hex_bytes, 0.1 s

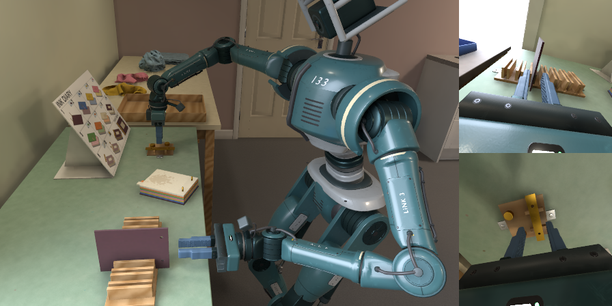R -242 542 1181, -1 100 0, 12 0 -99, 40. L -76 539 584, -99 -1 -13, -13 -1 99, 22. Base. Camera 604, 2 45 89, 100 -5 0

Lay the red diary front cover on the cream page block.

800800800800800800A1E7FF80A84D8017E3820CBE800800800
